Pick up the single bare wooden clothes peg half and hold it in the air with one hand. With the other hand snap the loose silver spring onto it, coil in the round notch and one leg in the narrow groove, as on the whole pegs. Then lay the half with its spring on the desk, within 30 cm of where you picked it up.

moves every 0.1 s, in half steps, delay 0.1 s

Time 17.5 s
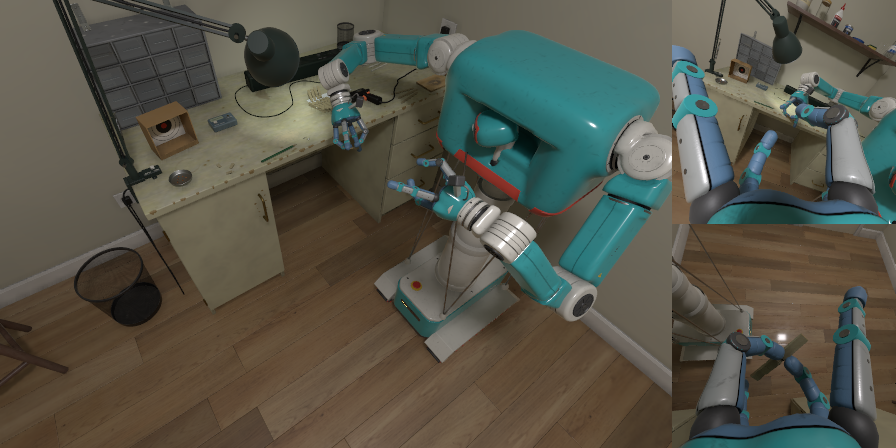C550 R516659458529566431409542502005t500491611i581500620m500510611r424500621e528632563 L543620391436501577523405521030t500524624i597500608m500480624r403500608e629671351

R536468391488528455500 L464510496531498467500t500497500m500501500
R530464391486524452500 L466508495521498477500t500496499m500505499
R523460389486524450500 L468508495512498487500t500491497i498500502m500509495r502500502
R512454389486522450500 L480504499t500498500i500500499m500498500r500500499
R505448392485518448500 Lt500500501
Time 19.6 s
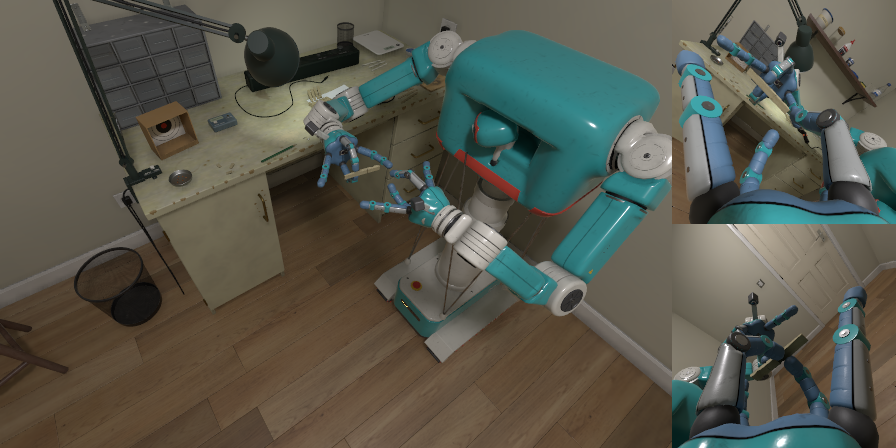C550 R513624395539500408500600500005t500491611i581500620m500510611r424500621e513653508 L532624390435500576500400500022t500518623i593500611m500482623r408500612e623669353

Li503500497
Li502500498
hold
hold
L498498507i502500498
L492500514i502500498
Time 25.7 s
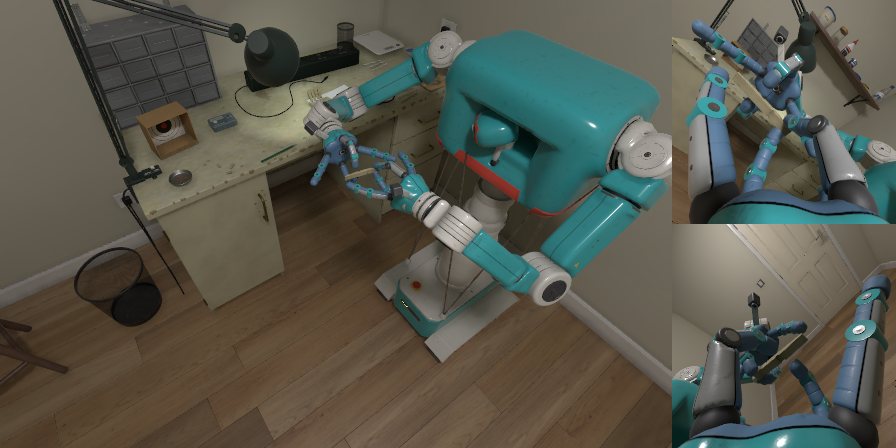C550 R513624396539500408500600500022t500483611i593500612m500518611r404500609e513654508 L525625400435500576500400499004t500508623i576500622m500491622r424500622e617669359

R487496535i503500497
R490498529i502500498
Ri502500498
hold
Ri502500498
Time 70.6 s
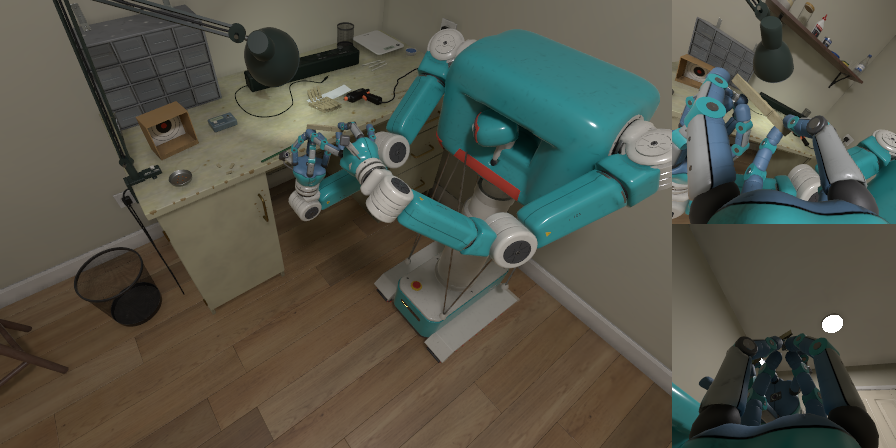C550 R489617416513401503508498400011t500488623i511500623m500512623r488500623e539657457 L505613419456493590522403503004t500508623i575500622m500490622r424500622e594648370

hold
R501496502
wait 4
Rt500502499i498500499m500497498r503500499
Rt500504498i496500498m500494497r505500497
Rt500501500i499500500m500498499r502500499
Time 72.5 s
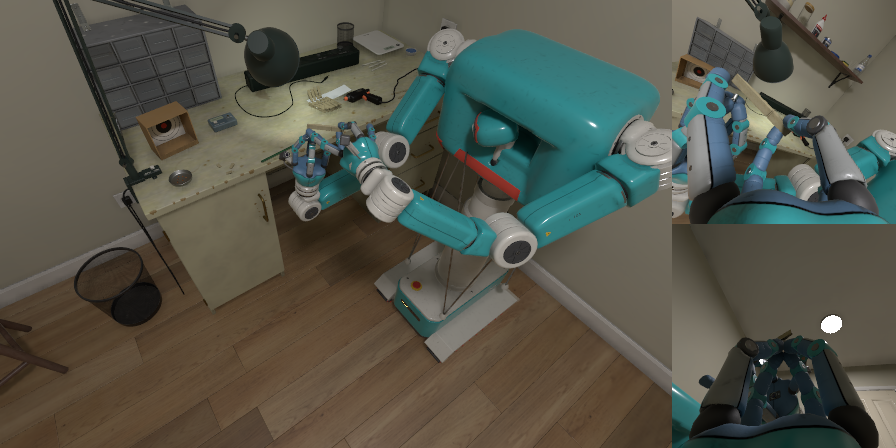C550 R489617416514401503503498400004t500491623i509500622m500508623r491500623e539657457 L505613419456493590522403503004t500508623i575500622m500490622r424500622e594647370

R501496502499530498500t500502499i498500499m500498499r503500499 L501492502
R501496502499534498500t500503499i496500498m500496498r504500498 L501494504502496499500
R501496502500536500500r504500498 L500494504502496499500
R499496503500538500500
R501496502498538501500 L501494502500498500500
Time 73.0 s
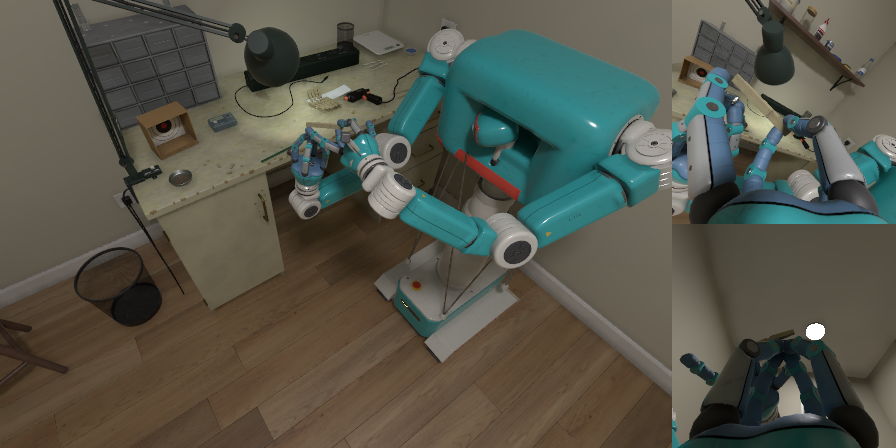C550 R489617416513401499472498404002t500492623i507500622m500507622r492500622e541659457 L504612419454493589521402503004t500508623i575500622m500490622r424500622e594648370

R501496504497536499500t500502499i498500499m500498499r503500499 L501496502501496497500
R501494502497538499500t500501499r502500499 L501496504
R501496502498538501500i499500499m500499499 L501496502502498499500t500483489m500524483
R501496502498538501500t500501500i499500500 L499494503502496499500
R501496502500538500500t500502499i498500499m500498498e508512505
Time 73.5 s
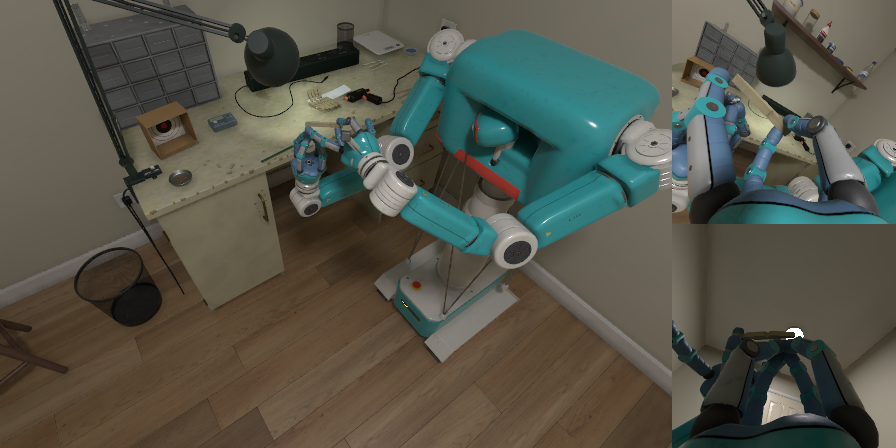C550 R488617416512401496440496420002t500492622i507500622m500507622r492500622e543660457 L504611419452492587520402502004t500508623i575500622m500490622r424500622e594648370

R501496502500536500500i497500499m500497498r504500498 L501496504499498498500
R501496504498536501500m500497499e504508505 L500496504501496497500
R501496502497536499500
R501496502498538501500e503508508 L501496504502498499500
R501496502498538501500 L501494504500498500500
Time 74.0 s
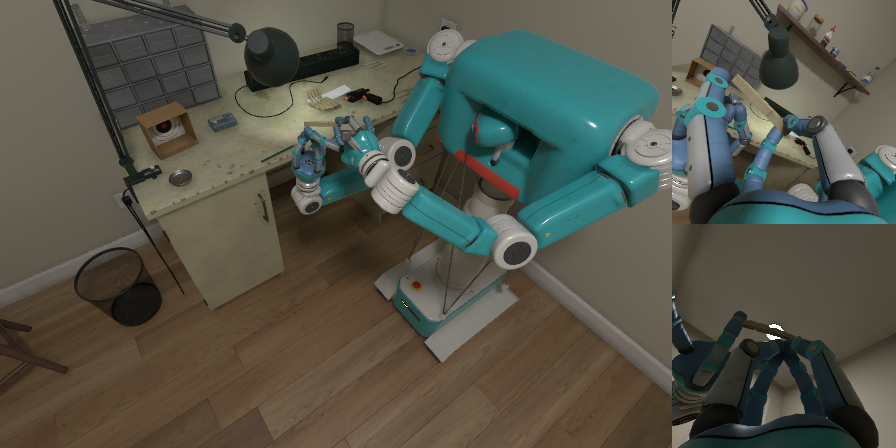C550 R488617416509401493416496446002t500492622i507500622m500507622r492500622e545662458 L503611420449492586518402502004t500508623i575500622m500490622r424500622e595649370

R500496504498538501500e503510508 L499494503500496500500
R503496501498536501500 L501494502501496497500
R501496502500536500500e504506505 L501496502
R501496502498536501500 L501496502500498500500
R501496502498538501500e502508506 L500496504502496499500
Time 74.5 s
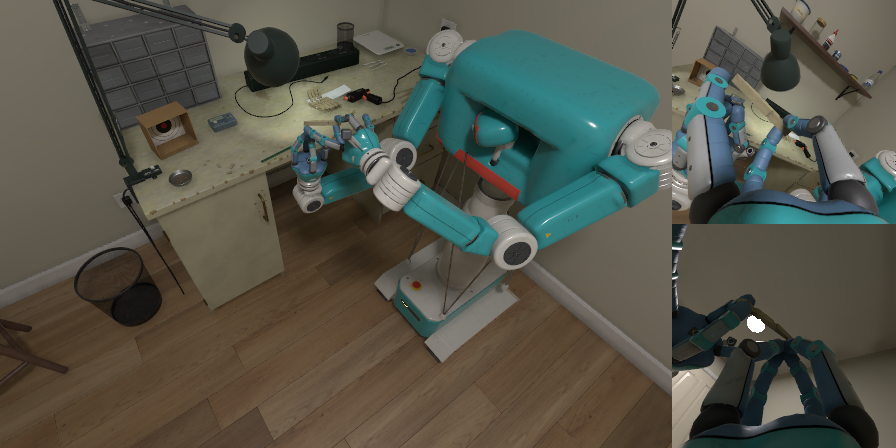C550 R488616416507401491403495476002t500492622i507500622m500507622r492500622e546664459 L503610420447492584517401502004t500508623i575500622m500490622r424500622e595649370

R501496502498538501500r503500499 L500496504
R500496504498538501500e503508508 L499494503500498500500e498504507
R501496502498536501500 L501494502499496498500
R501496502501538502500i498500499e501506508 L501496504501496497500
R503496501501538502500m500498499r502500499 L501496504
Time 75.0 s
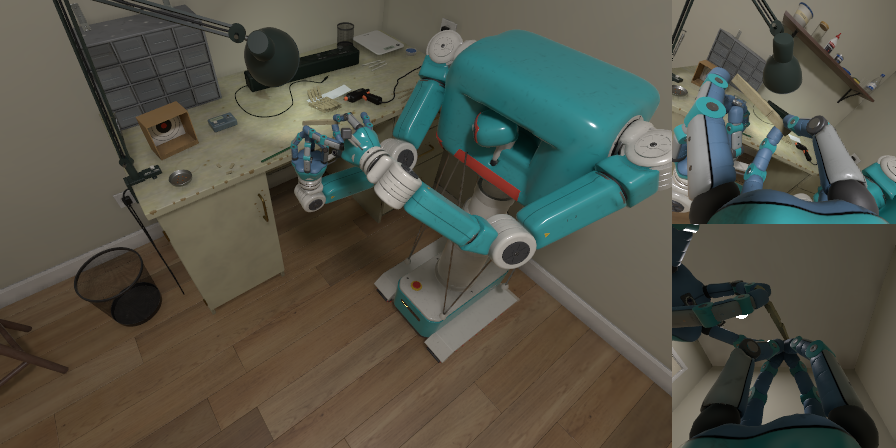C550 R487616417504401491401495512002t500492622i507500622m500507622r492500623e547666460 L502610421444492583516401501004t500508623i575500622m500490622r424500622e595650371

R501496502498538501500t500501500i499500499e503504503 L500496504502498499500
R501496502498536501500m500499499 L499494503
R501496502499536503500e500506504 L501494502502496499500
R501496502499538503500 L501494502501496497500
R499496503500538500500i499500500m500499500r501500500e503504503 L500496504
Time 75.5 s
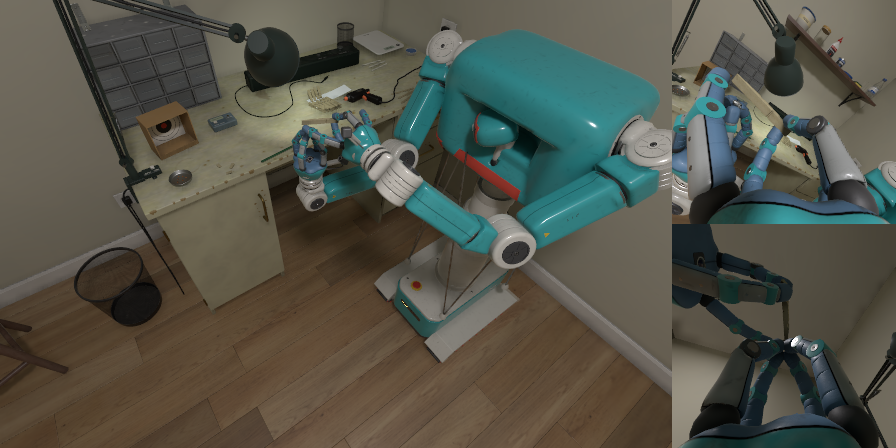C550 R487616417502401490413494549003t500492623i508500622m500508622r492500623e548667461 L502609421442492581514401500004t500508623i575500622m500490622r424500622e595651371

R501496502500538500500 L500496504500498500500
R501496502499536503500e502502506 L500496504502496499500
R501496502499536503500e498504507
R501496502501538502500 L501496502499498498500
R501496502501538502500t500500499e503504503 L501496504499496498500
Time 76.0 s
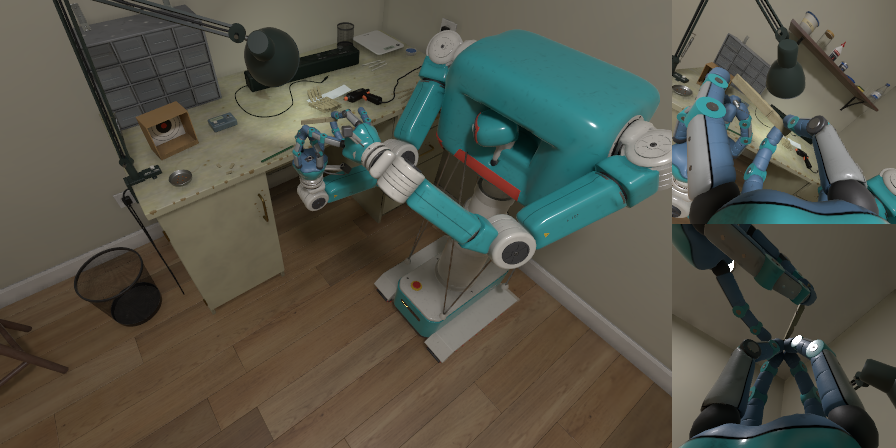C550 R486616417499400490436493577003t500492623i509500623m500508623r491500623e548668462 L501609422440492579513401500004t500508623i575500622m500490622r424500622e595651371

R501496502498536501500m500499500 L501494504502496499500
R501496502498536501500r501500499e501502502 L499496503502498499500
R503496501501538502500 L499494503502498499500
R501498502501538502500t500502499i497500498m500497498r504500498e498504507 L499494503501496497500
R501496502501538502500t500503499i496500498m500496497
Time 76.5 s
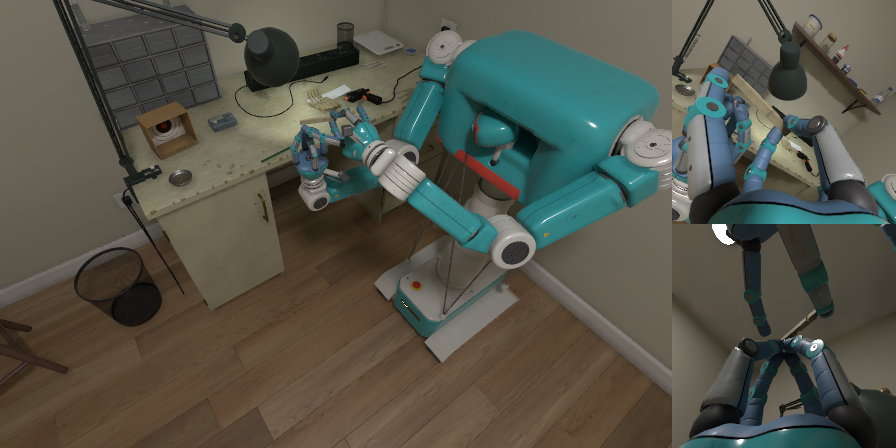C550 R486615417497400491464492593004t500491622i508500623m500508623r491500623e549668462 L501608422438492578512401499004t500508623i575500622m500490622r424500622e595651371

R499496503501538502500e501500502 L501496502500498500500
R501496502501536502500r504500498 L499496503500496500500
R501496502500536500500i497500499e501502502 L500496504501496497500
R501494502498538501500m500497499 L500494504
R501496502501538502500e500502500 L501496504502498499500
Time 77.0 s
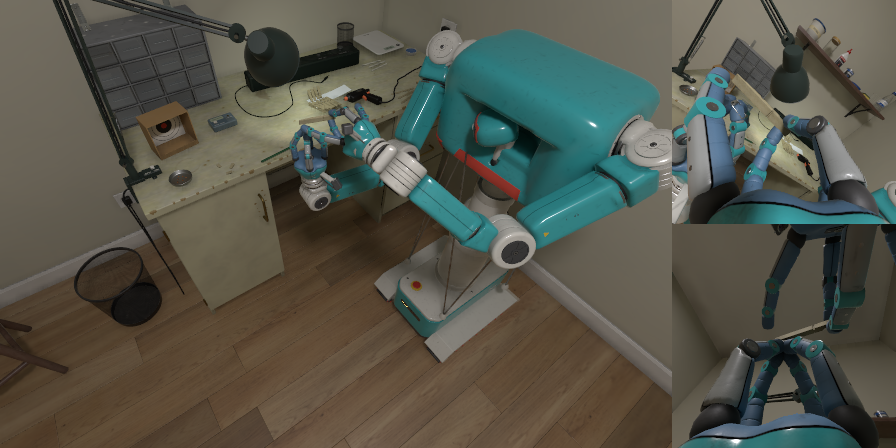C550 R486615417494400492503492600002t500492622i507500622m500507622r492500622e549669462 L500608423435492576510401498004t500508623i575500622m500490622r424500622e595651372

R502496499501536502500 L501498502
R501496502501536502500i498500499e497502503 L499500503500496500500
R501494502501532502500t500501500m500498499r502500499 L499498503499496498500
R500496504500528500500i499500499m500499499
R503496501500520500500r501500500e499502503 L501498502
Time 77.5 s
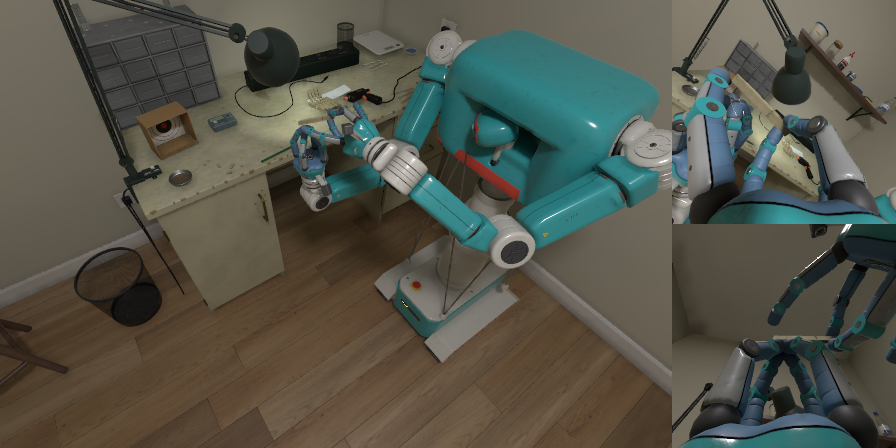C550 R485615418493400493535491593002t500492623i507500622m500507622r492500623e549669462 L500608423433492574509400498004t500508623i575500622m500490622r424500622e595651372

R502496499500512500500 L503500501
R501498502t500501500i499500500
Ri499500500m500499500r501500499
Ri499500500
Rt500500499
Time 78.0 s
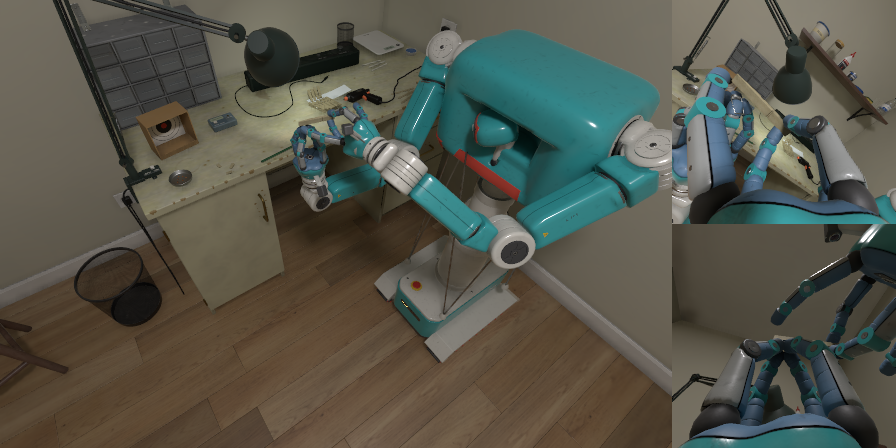C550 R485615418493400494543491590003t500492623i508500623m500508623r491500623e549669463 L500608423433493574509400498004t500508623i575500622m500490622r424500622e595652372

Ri499500500m500499500
hold
hold
R501498502500494500500t500503499i497500498m500496498r504500498
R501498502500488500500t500504499i496500497m500494497r505500498
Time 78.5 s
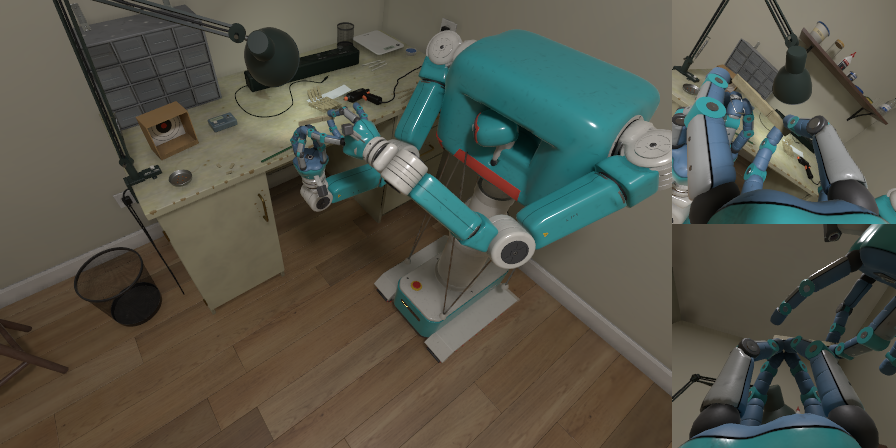C550 R485615418493400494542491590004t500491623i508500623m500509623r491500623e549669463 L500608423433493574509400498004t500508623i575500622m500490622r424500622e595652372

R503496501498480501500t500504501i495500500m500495500r504500501
R503496501497474499500i496500501e502496495
R503496501497468499500t500505500m500495500r505500500
R503496501497466499500t500505498i494500497m500494497r506500497 L501498502502498499500
R501498502497464499500t500507496i491500495m500491495r509500495e499500498 L501498502
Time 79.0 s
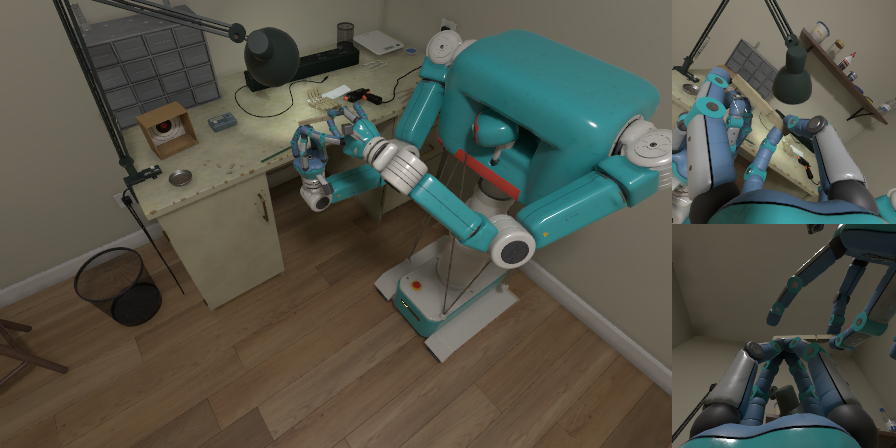C550 R486615418493400494519493598002t500493625i508500625m500508625r492500625e549669463 L500608423433492574509400498004t500508623i575500622m500490622r424500622e596652372

R501498502499464498500m500490495r509500495 L503496501500500500500
R502496499499464498500
R501496502497464497500m500491496e501498497
R501496502497468497500
R503496501499472498500
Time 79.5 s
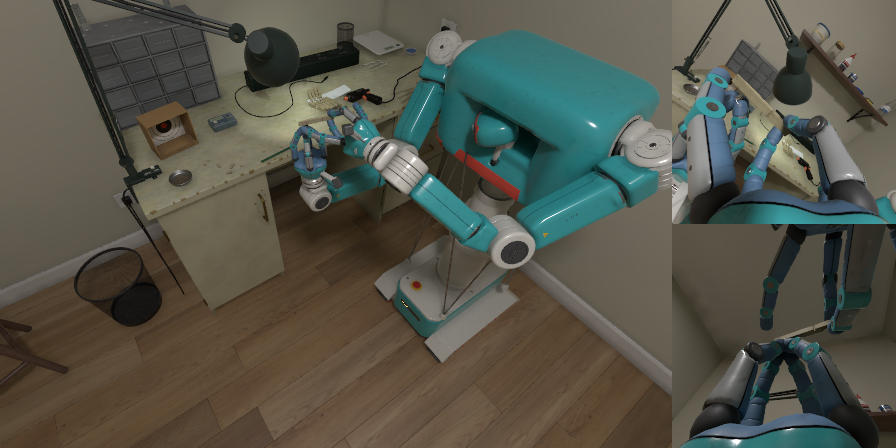C550 R485615418493400494488494599000t500493624i507500624m500507625r493500624e549669463 L500608423432492573509400498004t500508623i575500622m500490622r424500622e596652372

R503498501500478500500
R503498501500484500500e503498497
R502496499500492500500
hold
hold
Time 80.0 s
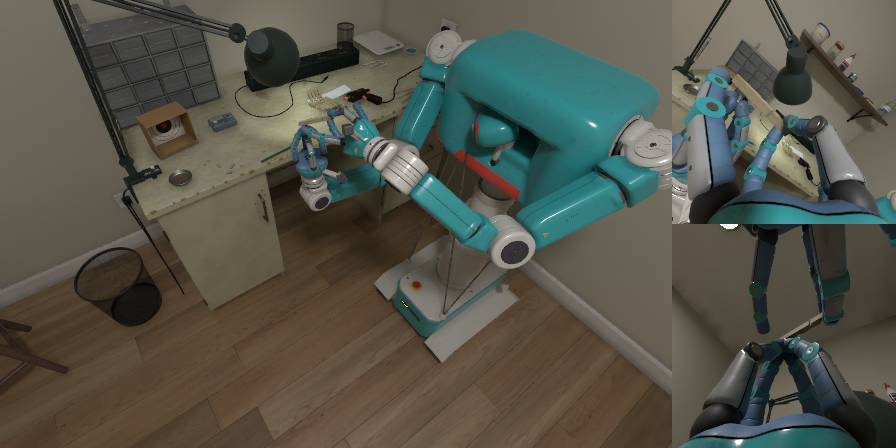C550 R485615417494400493470495595000t500493624i507500624m500507625r493500624e549668462 L500608423432492573509400497004t500508623i575500622m500490622r424500622e596652372

hold
hold
L507496506
L512494510499500498500
L520494514499502496500
L526496518498504494500
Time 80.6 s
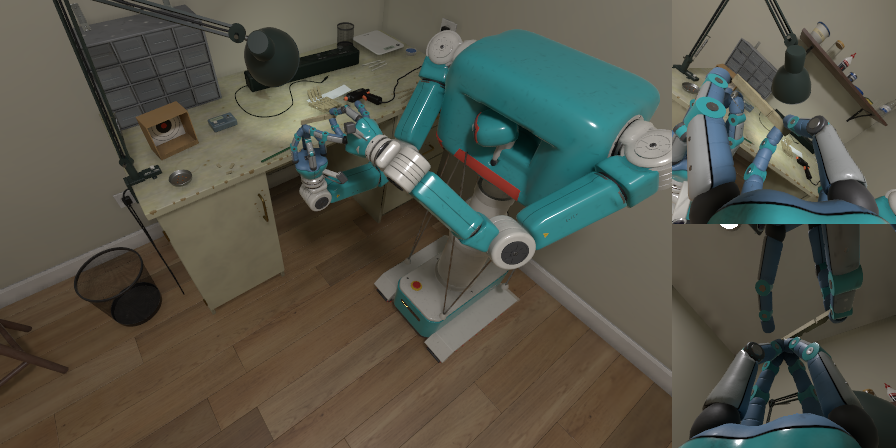C550 R485615417494400493470495595000t500493624i507500624m500507625r493500624e549668462 L502608425433494574507400498004t500508623i575500622m500490622r424500622e596652372

L527498520497504491500
L522502520496502489500
L516508513496500489500
L511512507496500489500
L505510502498500488500
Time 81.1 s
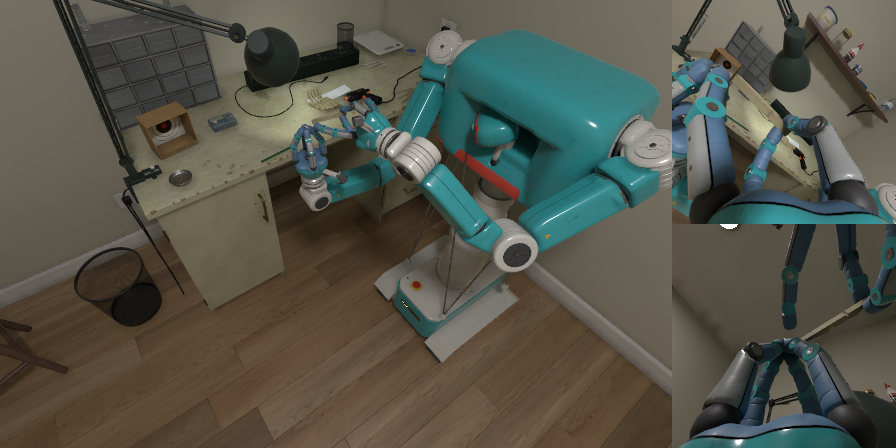C550 R485615417494400493470495595000t500493624i507500624m500507625r493500624e549668462 L507610429434503575497400501004t500508623i575500622m500490622r424500622e597653370

L503506501498502490500
hold
L503498501499500498500
hold
hold
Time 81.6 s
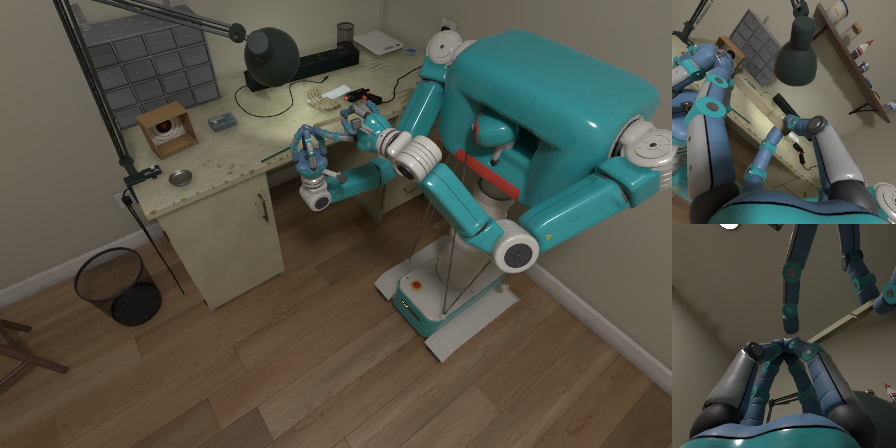C550 R485615417494400493470495595000t500493624i507500624m500507625r493500624e549668462 L507612429434507575492400502004t500508623i575500622m500490622r424500622e597652369

hold
L501496502
Le501486474
Le502474454
Le504470452
L503498501e504472460
L501504502501500502500e505484473
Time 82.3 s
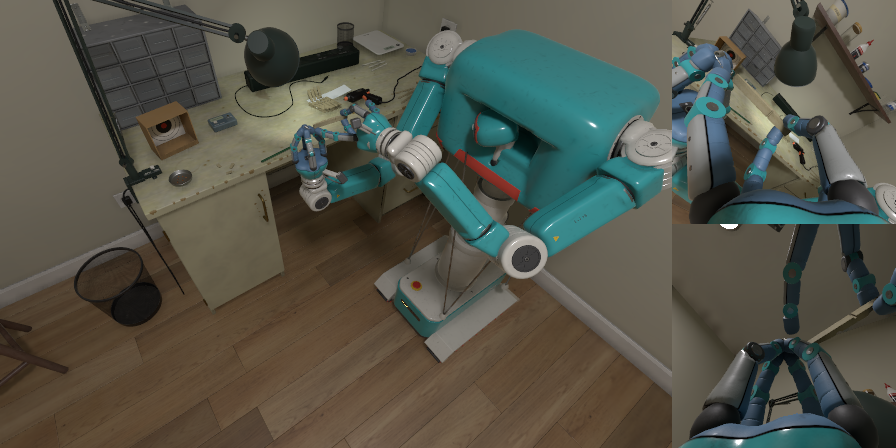C550 R485615417494400493470495595000t500493624i507500624m500507625r493500624e549669462 L507612429434507575492400502004t500508623i575500622m500490622r424500622e597647362

L501506502e504496488
L498506501e503502497
L498504501
L496502500505498502500
L496500500508498505500
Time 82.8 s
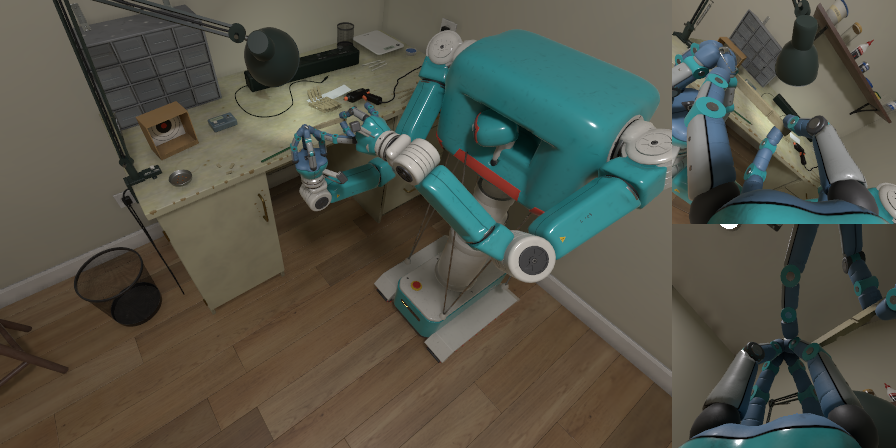C550 R485615417494400493470495595000t500493624i507500624m500507625r493500624e549668462 L506614429434505575493400501004t500508623i575500622m500490622r424500622e598646359

L497498499509500507500
L500496500512500510500
L503496501519498516500
L502496499525498521500
L502496499525498521500
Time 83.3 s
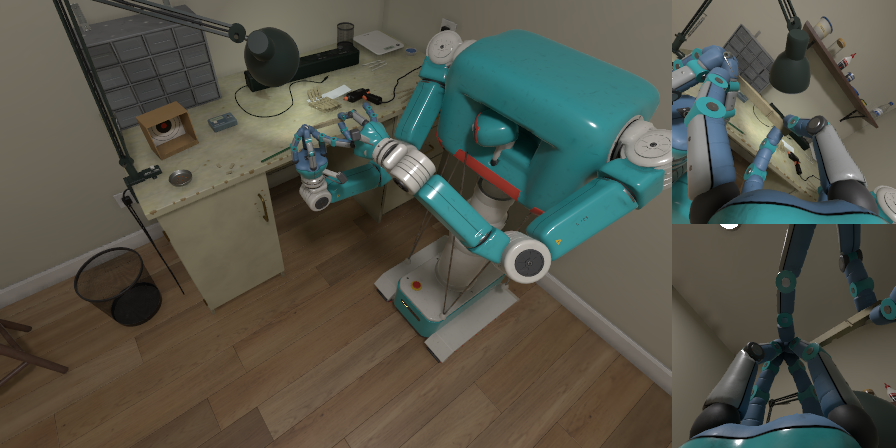C550 R485615417494400493470495595000t500493624i507500624m500507625r493500624e549668462 L506613428434488574504401487004t500508623i575500622m500490622r424500622e600655364

L500496500520498518500
L500496500513500517500
L500498500509500514500
hold
hold
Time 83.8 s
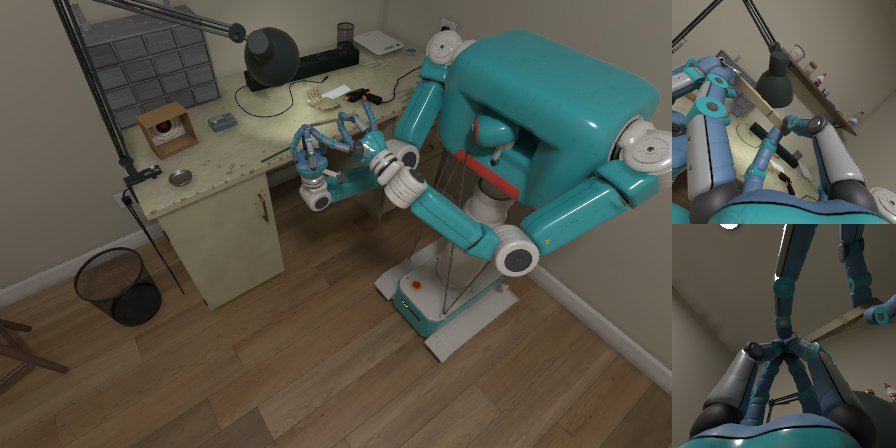C550 R485615417494400493470495595000t500493624i507500624m500506624r494500624e549668462 L505613428436468570518405473004t500508623i575500622m500490622r424500622e602662374

hold
hold
hold
L503490497505506490500
L506482493509512479500
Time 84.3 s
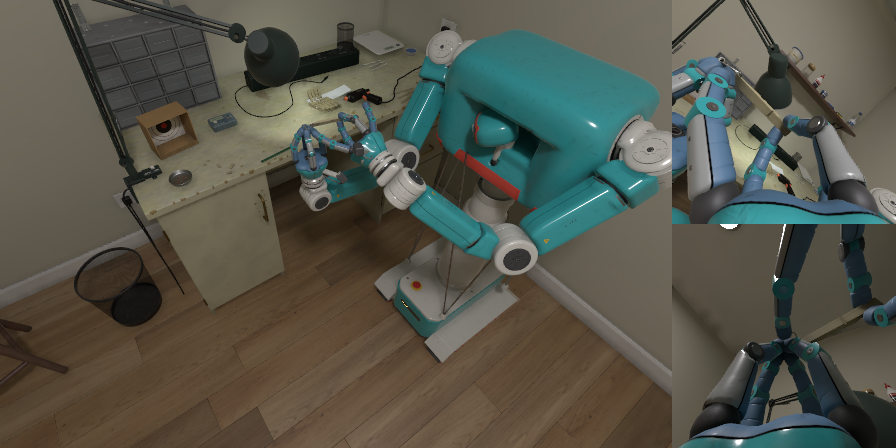C550 R485615417494400493470495595000t500493624i507500624m500507625r493500624e549668462 L505613428436468570518405473004t500508623i575500622m500490622r424500622e602662374

L505478492511514477500
L504478492510514475500
L501478491509512473500
L500478494509510473500
Rt500507497 L498478494507508472500
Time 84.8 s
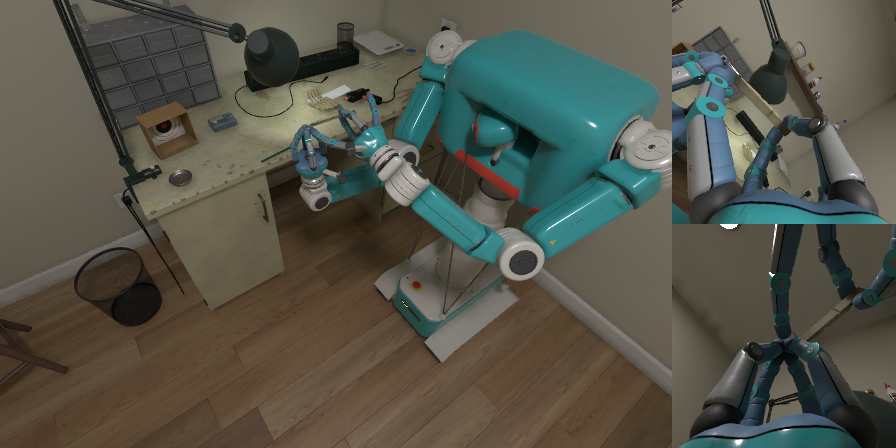C550 R485615417494400493470495595000t500493624i507500624m500506625r494500624e549668462 L506608425439476575490408463004t500508623i575500622m500490622r424500622e599653364

L497478497503506469500
L497476497503504469500
L496476500502500470500
L494478502500498470500t500484490m500525482
L494480502498498471500
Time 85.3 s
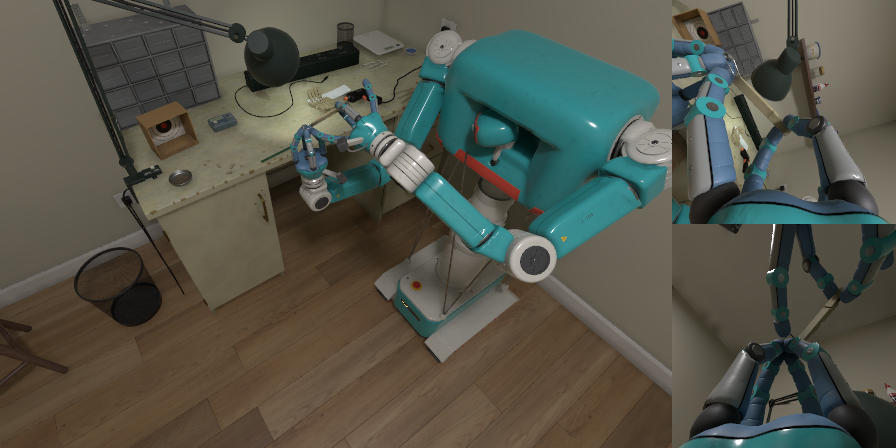C550 R485615417494400493470495595000t500493624i507500624m500506625r493500624e549668462 L504603424436492577464415461004t500508623i575500622m500490622r424500622e596639355

L493484505495496474500
L494484507492494477500
L495486508489492481500
L495488508490492484500
L498494505495494491500
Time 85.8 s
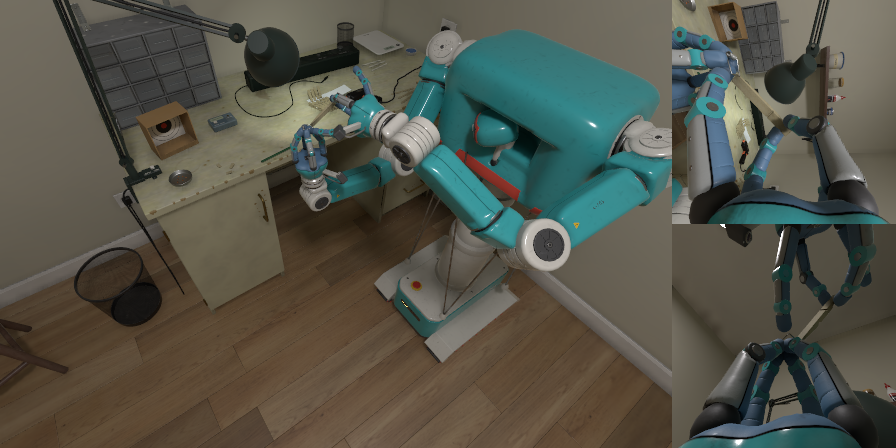C550 R485615417494400493470495595000t500493624i507500624m500507625r493500624e549668462 L502599426433511573448422464004t500508623i575500622m500491622r424500622e593625352

L501496502
hold
hold
hold
hold
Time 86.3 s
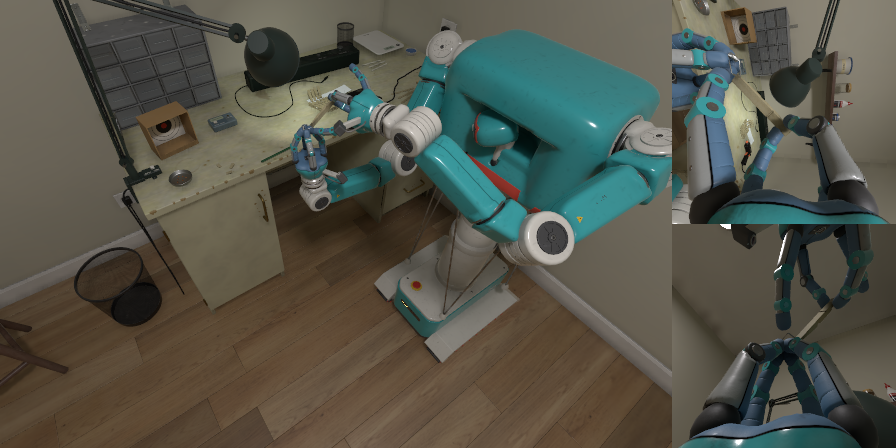C550 R485615417494400493470495595000t500493624i507500624m500507625r493500624e549669462 L502599426432514572447423464004t500508623i575500622m500491622r424500622e593624352

L503498508490496502500
L502500512479492501500
L502500512475492503500
L502502512475492503500
L502504512475494501500
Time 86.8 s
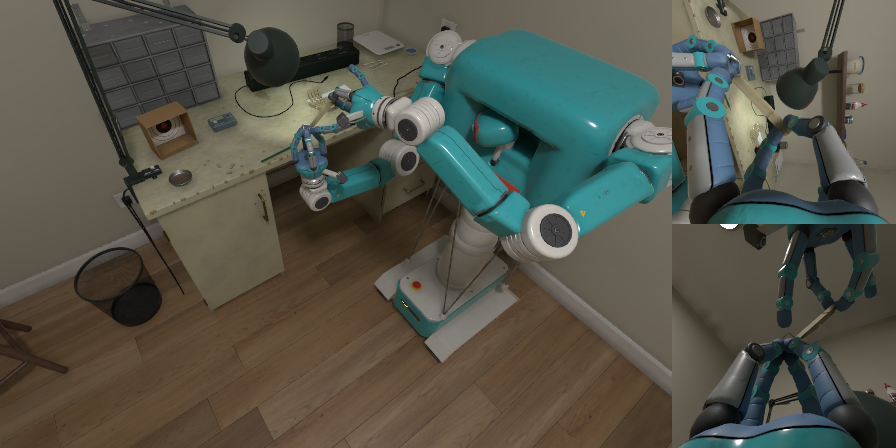C550 R485615418494400493470495595000t500493624i507500624m500507625r493500624e549668462 L502600428428523565450418473004t500508623i575500622m500491622r424500622e592617352

L502504512472496500500
L502504510472496500500
L501504508470498500500
L502504510470502500500
L502504510470502498500
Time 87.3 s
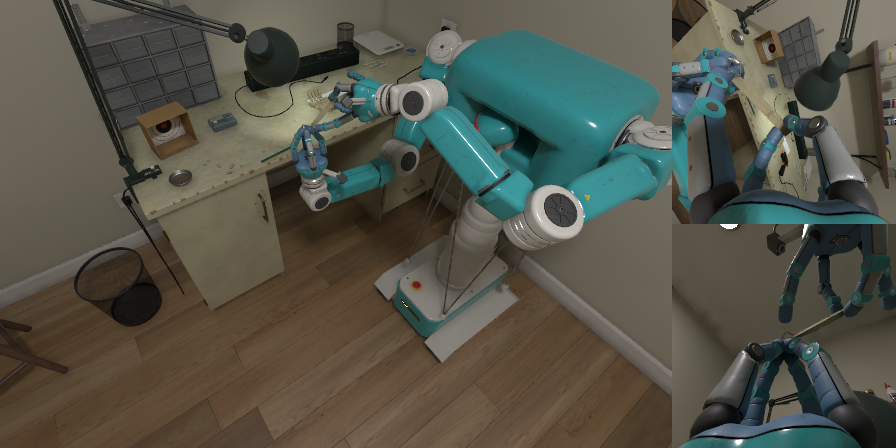C550 R485615417494400493470495595000t500493624i507500624m500507625r493500624e549668462 L502603430426538555451413494004t500508623i575500622m500491622r424500622e590608354

L503506509468502499500
L503506509466502500500
L501508508465502498500
L501508508464500496500
L501510508464498496500
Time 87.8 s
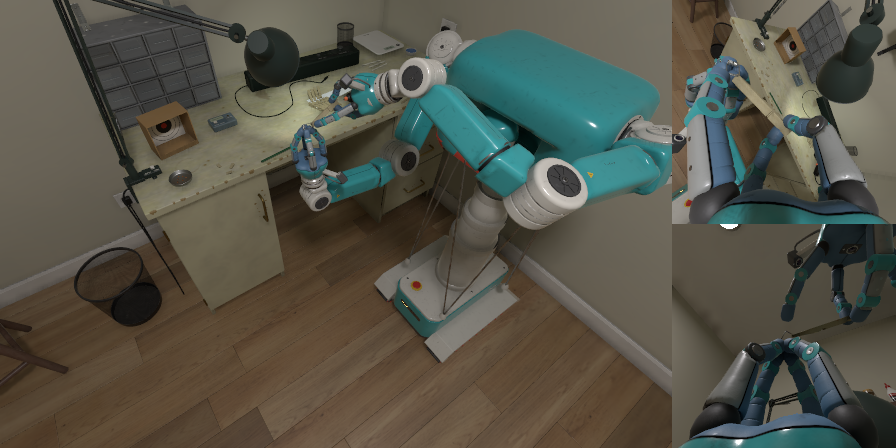C550 R485615417494400493470495595000t500493624i507500624m500507625r493500624e549668462 L502606432427554541450416522004t500508623i575500622m500491622r424500622e587597360

L501508508465498498500
L500506506471498498500
L501504504478496499500
L501504502485498501500
L501502502490498502500
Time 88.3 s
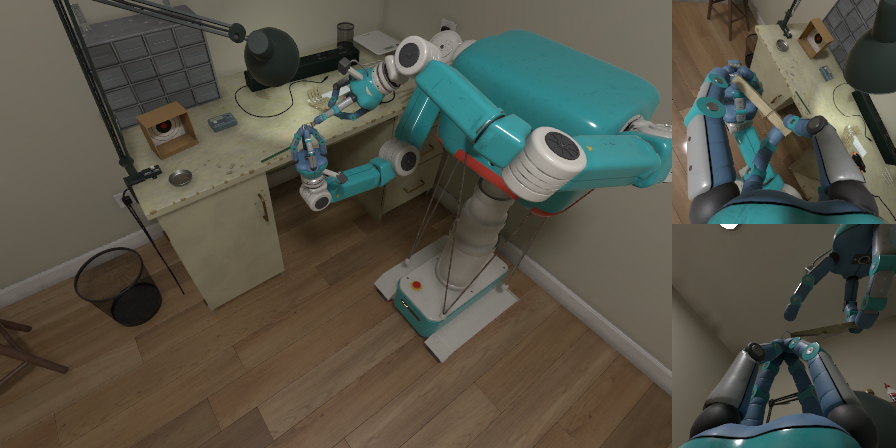C550 R485615417494400493470495595000t500493624i507500624m500507625r493500624e549668462 L501608432427564524449425541004t500508623i575500622m500491622r424500622e586591366

hold
hold
hold
hold
hold
L501504497493504511500
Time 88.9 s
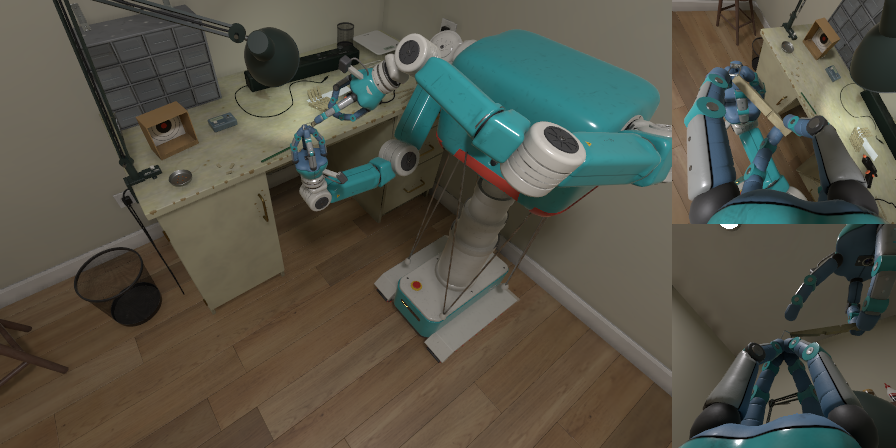C550 R485615417494400493470495595000t500493624i507500624m500507625r493500624e549668462 L501609432426564521449427544004t500508623i575500622m500491622r424500622e586590367

L502512495487510524500
L505514492489514528500
L505512490492516524500
L506508487497522520500
L509504484502528518500
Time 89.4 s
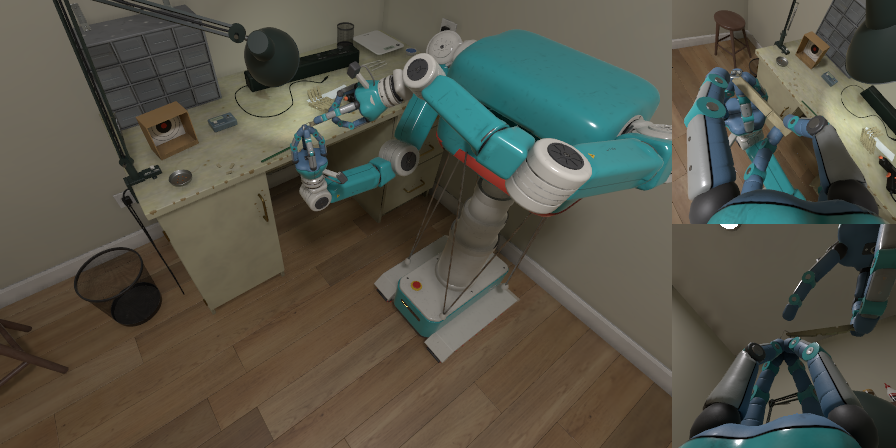C550 R485615417494400493470495595000t500493624i507500624m500507625r493500624e549668462 L502612430417550526470422555004t500508623i575500622m500491622r424500622e589596358

L510500481507532514500
L508498482512534508500
L507496485513534506500
L506496483513532506500
L504496482513532506500
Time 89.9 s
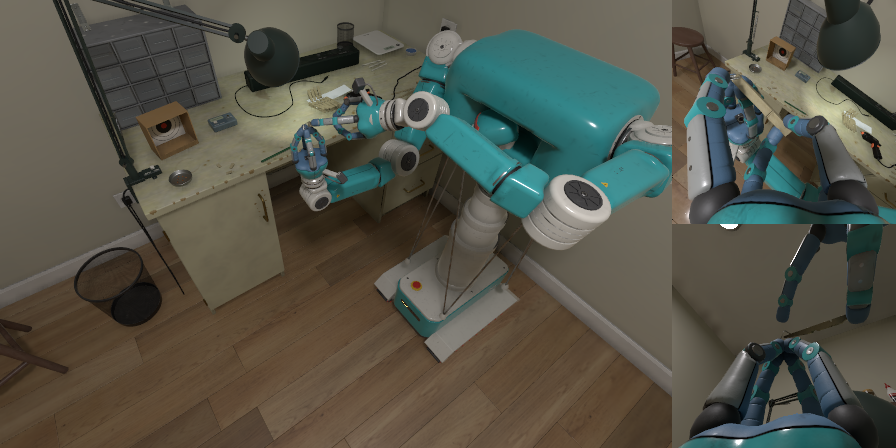C550 R485615417494400493470495595000t500493624i507500624m500507625r493500624e549669462 L504613426425538554495415553004t500508623i575500622m500491622r424500622e595603346

L502496482513532506500
L502496482512534504500
L502498482510536505500
L500498483511534507500
L501498485511530507500
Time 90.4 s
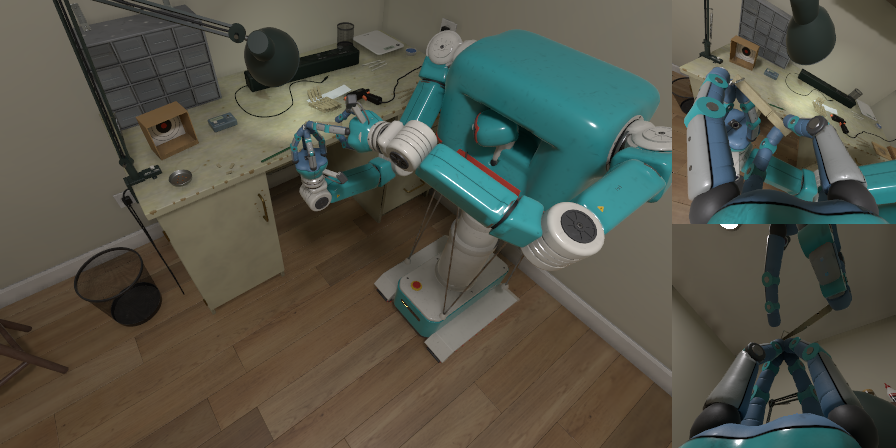C550 R485615417494400493470495595000t500493624i507500624m500507625r493500624e549669462 L504612421444528578513410542004t500508623i575500622m500491622r424500622e595618347

L501498491507518506500t500483489m500524483
hold
hold
hold
hold
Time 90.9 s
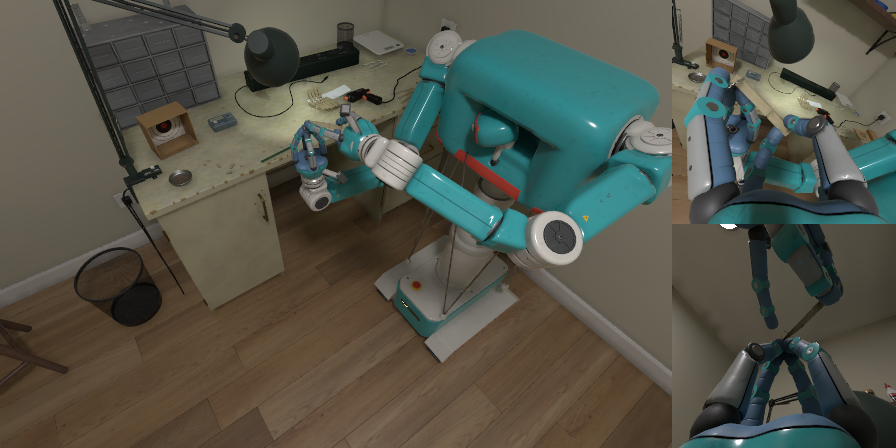C550 R485615417494400493470495595000t500493624i507500624m500507625r493500624e549668462 L504612419452523585519409536004t500508623i575500622m500491622r424500622e594622349

L500498500503500501500
L497498499505502502500
L495498498507504502500
L495498498508504504500
L496498501508502504500
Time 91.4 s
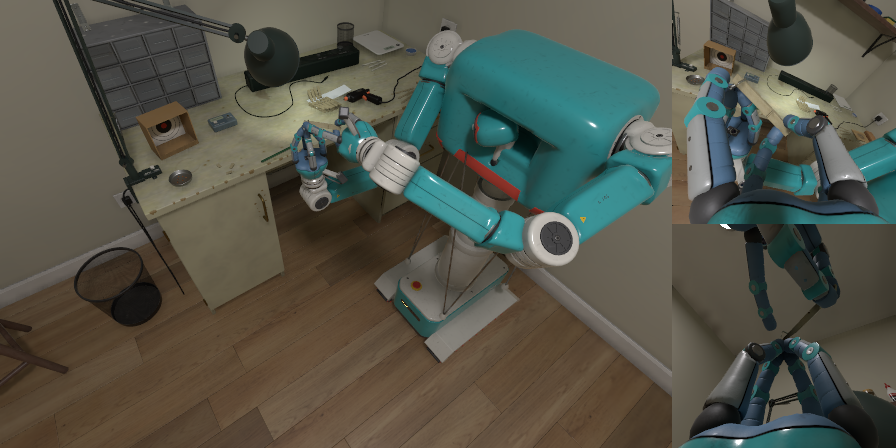C550 R485615417494400493470495595000t500493624i507500624m500507625r493500624e549668462 L503612419453519586521408532004t500508623i575500622m500491622r424500622e593624351

L496496500509502501500
L496496500511502500500
L496498500511502502500
L496496500516504503500
L496496501518504504500
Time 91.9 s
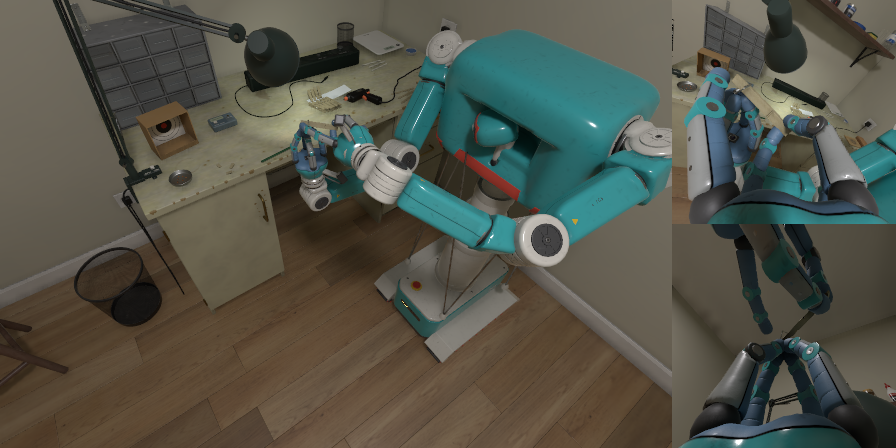C550 R485615417494400493470495595000t500493624i507500624m500507625r493500624e549669462 L501612418455511589523406524004t500508623i575500622m500491622r424500622e593627354

L497496503520502503500
L498494501522502502500
L498496501524504502500
R501498502500498500500 L497496503523504504500
R501498502498486501500 L497496503523502504500
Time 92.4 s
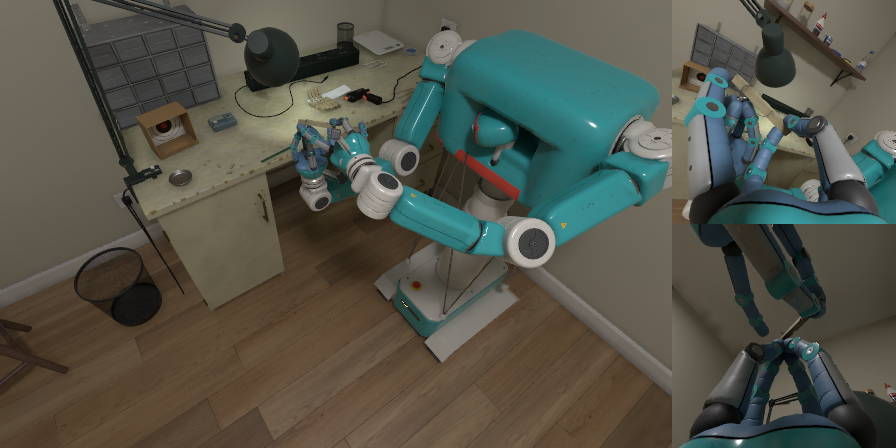C550 R485615417494400493470495595000t500493624i507500624m500507625r493500624e549669462 L500611418458490590526403501004t500508623i575500622m500491622r424500622e591636361

R503496501498480501500 L499494503516502503500
R503496501 L501496502507502502500
L503496501
R503496501
R503498501500490500500t500504497i494500496m500494496r506500496
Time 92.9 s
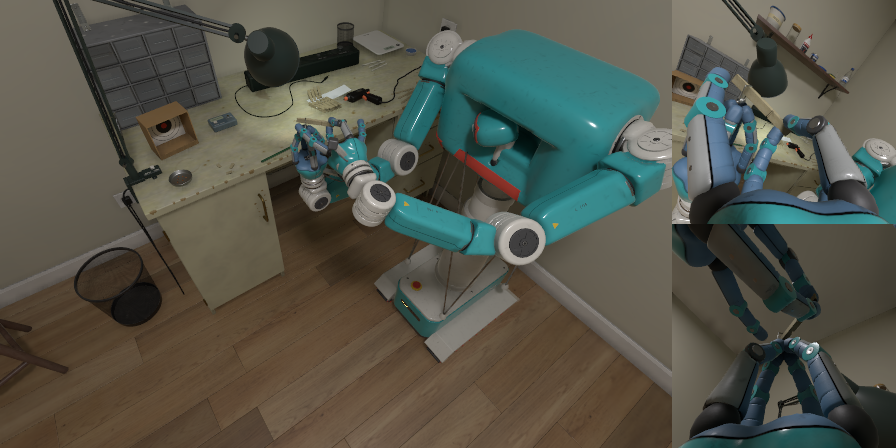C550 R485615418495400493461496592000t500493624i507500624m500507625r493500624e548668463 L499610419460480589527404491004t500508623i575500622m500491622r424500622e591638364

R503500501498476501500t500498498i501500498m500501498r499500498e498496494
R501500502498458501500t500492499i507500499m500507499r493500499e497492491
R500498500498442501500t500492499i508500499m500508499r492500499e497490491
R501496502498432501500r493500500e493488492
R503496501496422501500m500505500e492488490
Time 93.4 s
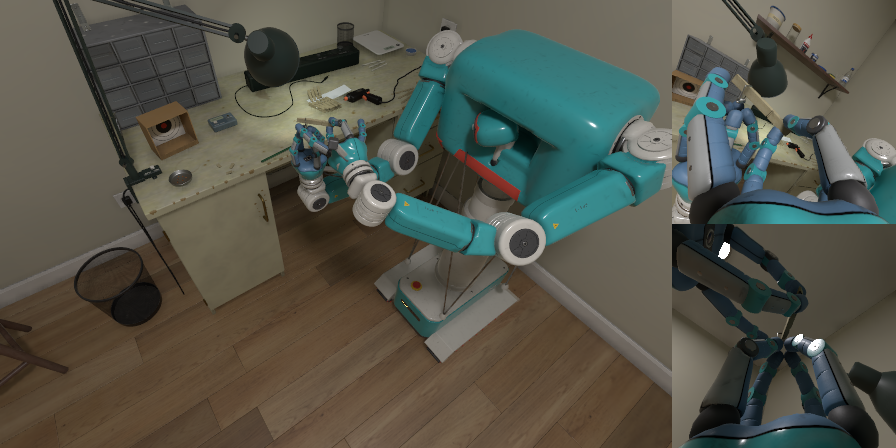C550 R485615418498400493431497572012t500486623i513500623m500512623r487500623e547666461 L499610419460480589527404491004t500508623i575500622m500491622r424500622e591637364

R502498499496416500500e490488491
R500498500497416499500e493488492
R501496502497416499500
R503496501497416499500e495492493
R503496501497416499500
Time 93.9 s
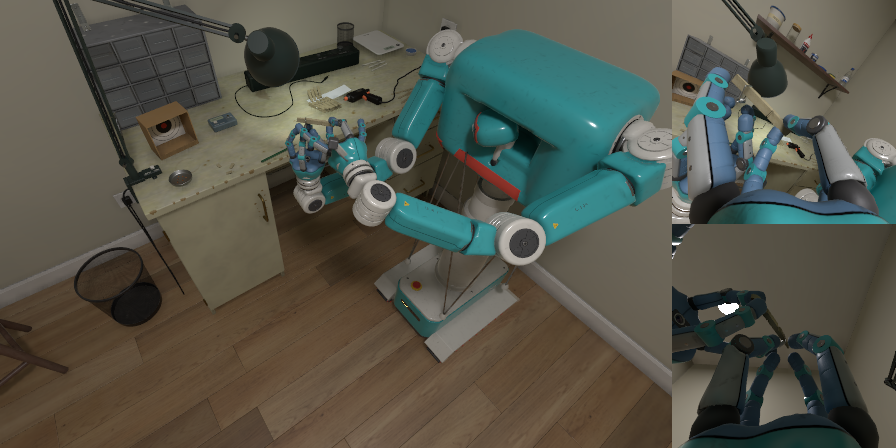C550 R485615418502400497400498502018t500485623i515500623m500516623r484500623e545664459 L499610419460481589527404491004t500508623i575500622m500491622r424500622e591638364

R502496499497416497500e500494494
R501498502499422496500
R503496501499428496500
R503498501499442498500
R503498501499458498500
